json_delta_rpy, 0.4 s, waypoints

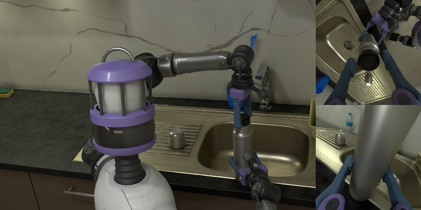R 517 206 936, 29 95 -9, 96 -29 0, 65. L 517 202 1105, 0 0 -100, -86 -50 0, 64. Camera -244 -883 1900, 35 81 -48, 89 -45 -11

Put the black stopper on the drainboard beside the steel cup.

{"right": {"position": {"x": 0.3, "y": -0.7, "z": 0.2}, "rotation": {"roll": 0.5, "pitch": 0.0, "yaw": -0.3}, "grip": 0.55}, "left": {"position": {"x": 0.2, "y": 0.4, "z": 0.2}, "rotation": {"roll": -0.1, "pitch": 0.0, "yaw": -53.0}, "grip": 0.24}}
